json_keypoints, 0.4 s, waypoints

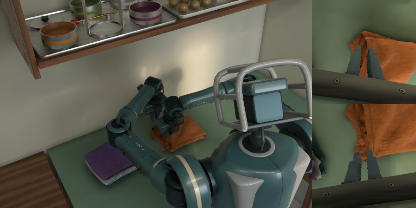R 480 84 96, 34 -3 -94, 14 -99 8, 12. L 601 97 97, 19 -6 -98, 13 -99 8, 13. Base. Camera -548 514 1075, 75 -28 -59, -38 -93 -4
{"right": {"points": [439.0, 87.3, 208.7, 477.7, 99.9, 94.6, 482.3, 67.9, 97.3]}, "left": {"points": [577.9, 104.0, 214.9, 603.3, 80.9, 98.7, 599.1, 113.9, 96.1]}, "base": [0.0, 0.0, 0.000]}

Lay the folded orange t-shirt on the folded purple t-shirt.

{"right": {"points": [441.2, 66.8, 214.8, 479.3, 86.2, 101.5, 483.9, 54.0, 102.2]}, "left": {"points": [580.8, 83.3, 220.9, 605.4, 66.9, 103.4, 601.1, 100.0, 102.6]}, "base": [-0.1, -0.1, 0.000]}
